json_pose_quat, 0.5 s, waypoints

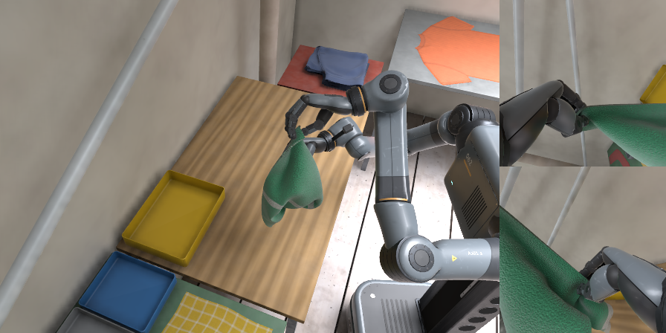R 599 -71 386, 36 88 -30, 93 -32 17, 1, tips 13 39 123, 24 54 126, 6 57 128, -13 47 121. L 606 10 605, 54 42 -73, -83 39 -39, 0, tips 16 -43 121, 24 -55 124, 6 -55 124, -13 -50 121. Base. Camera 675 666 1234, 4 -66 -75, -100 -6 0
{"right": {"position": [0.599, -0.071, 0.386], "rotation": [0.286, -0.626, -0.506, -0.520], "gripper": 0.001, "thumb": [0.013, 0.039, 0.123], "index": [0.024, 0.054, 0.126], "middle": [0.006, 0.057, 0.128], "ring": [-0.013, 0.047, 0.121]}, "left": {"position": [0.606, 0.010, 0.605], "rotation": [0.369, -0.550, 0.749, 0.008], "gripper": 0.000, "thumb": [0.016, -0.043, 0.121], "index": [0.024, -0.055, 0.124], "middle": [0.006, -0.055, 0.124], "ring": [-0.013, -0.050, 0.121]}, "base": [0.000, 0.000, 0.000]}

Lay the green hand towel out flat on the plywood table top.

{"right": {"position": [0.600, -0.069, 0.385], "rotation": [0.295, -0.620, -0.504, -0.524], "gripper": 0.000, "thumb": [0.023, 0.077, 0.102], "index": [0.022, 0.029, 0.112], "middle": [0.006, 0.038, 0.118]}, "left": {"position": [0.606, 0.009, 0.606], "rotation": [0.372, -0.548, 0.749, 0.012], "thumb": [0.022, -0.073, 0.104], "index": [0.022, -0.034, 0.114], "middle": [0.006, -0.045, 0.118]}}
